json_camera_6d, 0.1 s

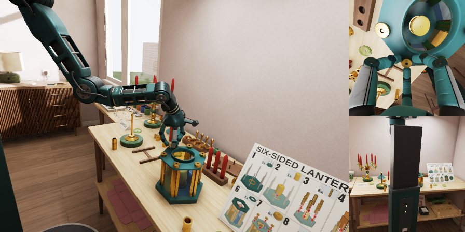R -11 123 784, -9 94 33, -80 13 -59, 27, tips 0 -23 151, 19 11 151, -18 10 150. Base. Camera 544, 9 -94 -33
{"arm": {"position": [-0.011, 0.123, 0.784], "rotation": [0.599, 0.313, -0.737, -0.796, 0.132, -0.591], "gripper": 0.027, "thumb": [0.000, -0.023, 0.151], "index": [0.019, 0.011, 0.151], "middle": [-0.018, 0.010, 0.150]}, "base": [0.000, 0.000, 0.000]}

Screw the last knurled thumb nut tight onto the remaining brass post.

{"arm": {"position": [-0.012, 0.123, 0.784], "rotation": [0.600, 0.313, -0.737, -0.796, 0.132, -0.591], "gripper": 0.026, "thumb": [0.000, -0.023, 0.151], "index": [0.019, 0.010, 0.151], "middle": [-0.016, 0.009, 0.150]}, "base": [0.000, 0.000, 0.000]}
